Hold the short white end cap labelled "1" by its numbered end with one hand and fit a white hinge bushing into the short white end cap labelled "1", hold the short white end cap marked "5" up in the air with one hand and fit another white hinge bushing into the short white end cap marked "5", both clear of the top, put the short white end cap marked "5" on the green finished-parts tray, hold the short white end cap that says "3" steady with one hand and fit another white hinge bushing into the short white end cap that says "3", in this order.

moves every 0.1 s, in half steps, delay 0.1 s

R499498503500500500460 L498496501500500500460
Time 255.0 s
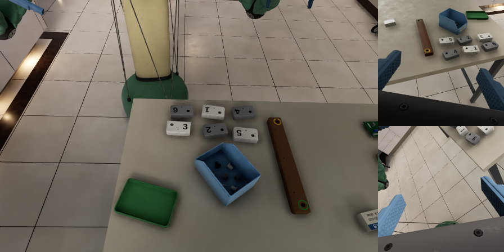C553 R412565406586552499473543414110e305626471 L579576427476541412408519534110e597641567

R512506497498500501460 L493502488505496509460
R533520490496498505460 L483508468515488521460
R558538480492496507460 L475518445524480537460
R574550472490496511474 L471524427533472548460
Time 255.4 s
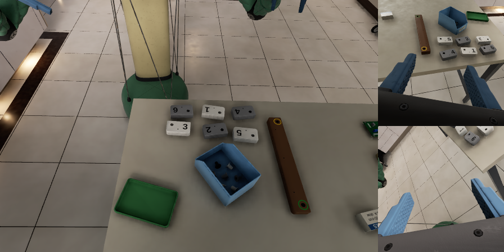C553 R417568405584554499473540413074e306626470 L577578422476544414405507530060e598640562

R582554470490496511500e558516461 L466526418536466553470e487504380
R585554471488496512500e564516460 L463524417538464552500e472508370
R586556472488496512500 L461526418537460550500
R586554472488496512500 L461524418537458550500
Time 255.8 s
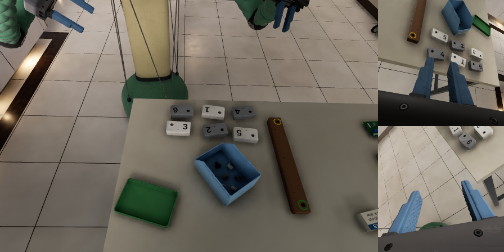C553 R435581398580560498473532409058e317629462 L570584404477558422406465502021e595641539

R586556472490494511500 L460524417536456549500
R586556472490494511500 L462524416537454548500e434506372
R585556471490494511500 L463526417535452544500e425504377
R585554471488496512500 L460524417536450541500e450484395
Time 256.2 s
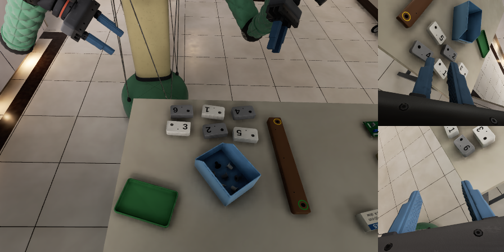C553 R454593391575566497475523406058e330631454 L562591386478570432430440461021e584642514

R587554470489496513500 L460524417535448540500e492458416
R588554471489494513500 L464522419534444538500e517440427
R588556471490494511500 L467524420535442535500e520436428
R585554471490494511500 L464524419534442533500e500442421
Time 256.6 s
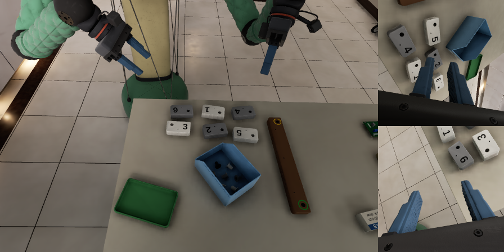C553 R473606384568573495478514403058e344631447 L554597368481580444471441425021e580636495

R587556470491494512500 L462526416534440533500e491442417
R584554469491494512500 L463524417532440530500e484440419
R580552471490494511500 L465522421531440526500e477438418
R580552474490494511500 L464522419530438524500e464440415
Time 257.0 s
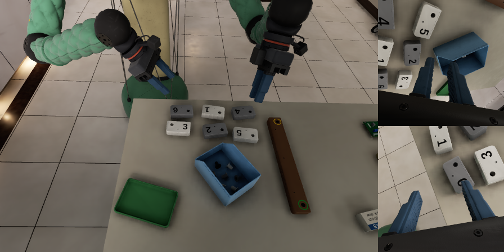C553 R492618377562578494482506402058e359630441 L547603349483589458520461410021e580623479

R567544476492494510500 L464522419531436521500e458438413
R553532483495496508500 L464522419530434519500e437446409
R531516489496498505500 L463522417531432517500
R510504497 L461524418530434515500
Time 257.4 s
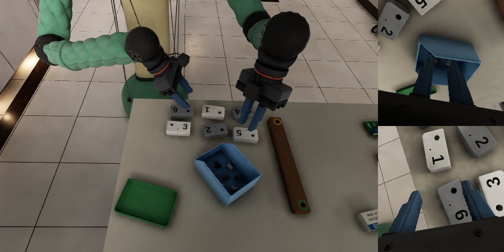C553 R505627372557582493486501401058e372628437 L540609331486595472565488425021e571611461

L461522418529432510500
L464524419527432507500
L470526434521444504500
R499496503 L478530455515458503500e414442444
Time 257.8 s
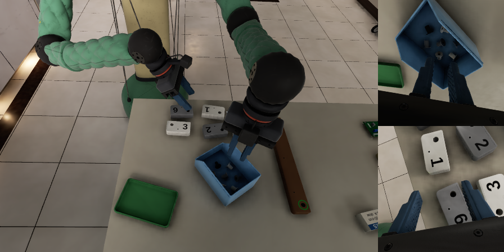C553 R506628372557582492486500401058e374628437 L532614314488599488593506464021e551599444

L487526475510474501500e429462463
R499496503
hold
hold
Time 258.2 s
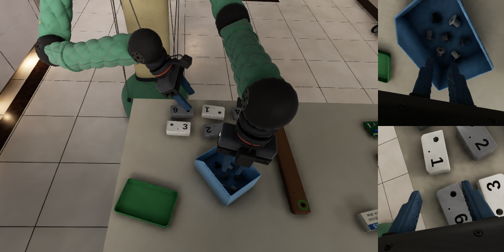C553 R506628372557582492486500401058e374628437 L530619309489599493597509479021e540593437

hold
L497498502
hold
R499494503 L496496505
R498494504
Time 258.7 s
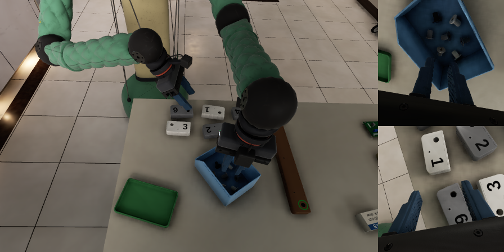C553 R506628372557582492486500401058e374628437 L530619308489599492597509479021e540593437

hold
L498496504
hold
L497500502
L497520499
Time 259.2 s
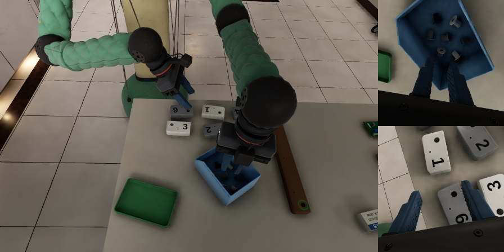C553 R506627372557582492486500401058e374628437 L529619309489599492597509479021e540594437

L496540498497502499500
L495552499
L495552499
L495540499
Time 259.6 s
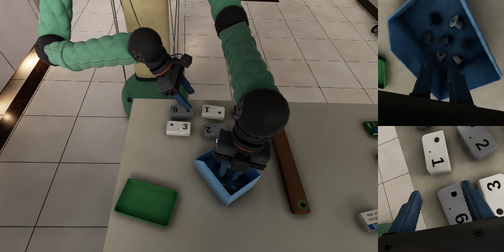C553 R506627372557582492486500401058e374628437 L529627308490599491597508478021e539596438

L496528500e472488489
L497512502
hold
hold
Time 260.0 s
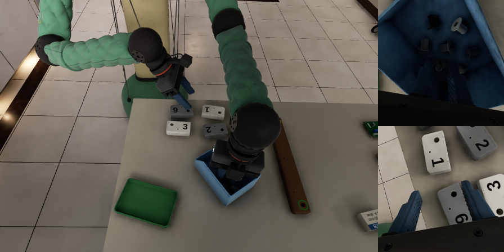C553 R506627372557582492486500401058e373628437 L528634307489599491597508478021e537598439

hold
L498504501
L497512499
L496518500
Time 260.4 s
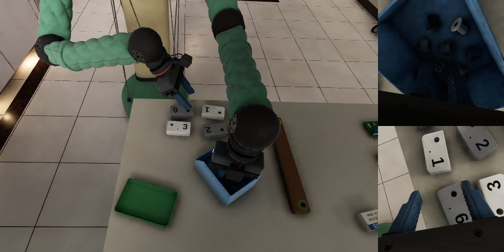C553 R506627372557582492486500401058e373628437 L528635307490599491597508478021e537598439

L496518500
L497510502
hold
hold
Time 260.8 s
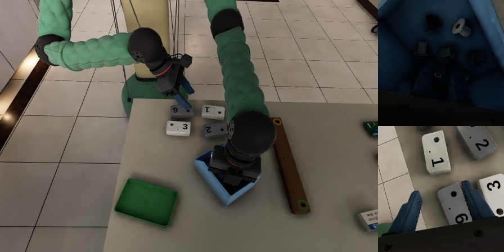C553 R506627372557582492486500401058e373628437 L528639307490599491597508478021e536598439

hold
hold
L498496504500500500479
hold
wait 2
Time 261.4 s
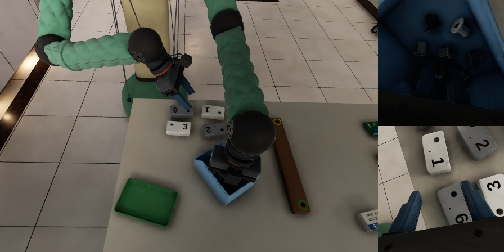C553 R506627372557582492486500401058e373628437 L528639307490599491597508478017e536599439

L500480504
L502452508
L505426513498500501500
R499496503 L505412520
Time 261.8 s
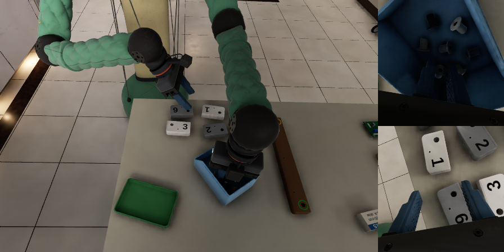C553 R506627372557582492486500401058e374628437 L528633308490599491597508478017e537598439

R513500499 L506416529496516500500
R537504496 L503430540488540503500
R553508495 L504456546479560503500e538534529
R554508493 L504476546474568504500e539542538
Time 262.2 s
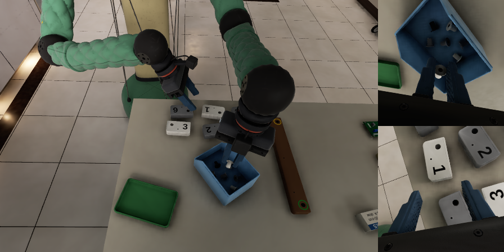C553 R511628371557582492486500401058e377627436 L530617314487598486591507460016e545600442

R538504494 L501490546472572500500
R515498498 L500494544468572498500
L498494543466570494500
L498494543465568493500
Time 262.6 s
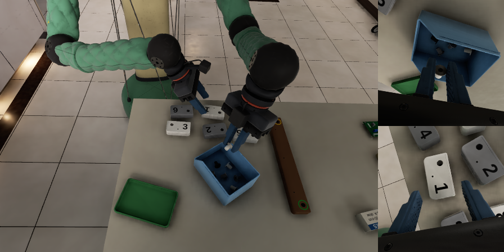C553 R518630370557582492486500401058e384626435 L530615323477594474559492419016e556610452

L500496544464570491500
L503498545463566489500e541532550
L503498545460566487500e540532553
L500500544459564485500e540528553
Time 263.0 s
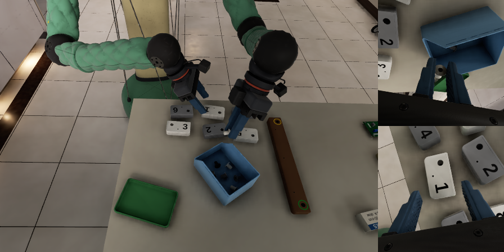C553 R518630370557582492486500401058e384626435 L531615333469588463512465407016e567618465

R498496501 L500500544458562483500
L499502545457562482500
L501502546455560478500
L502502543455556478500
